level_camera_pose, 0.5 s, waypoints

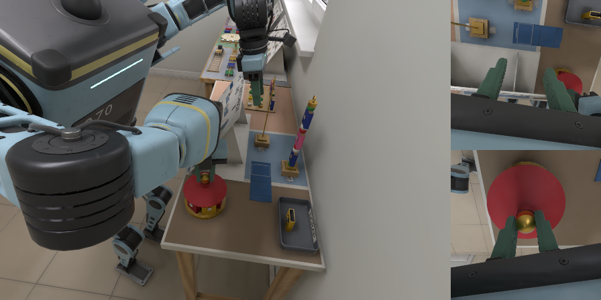R -31 494 419, 0 100 0, 100 0 10, 25. L 109 317 570, 23 97 -5, -23 1 -97, 51. Base. Camera 614, 4 68 73, 100 -5 0
R492624355500600500600500510025 L527579393523597495477501403051 B500500500

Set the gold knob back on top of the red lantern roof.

R492624355500600500600500510038
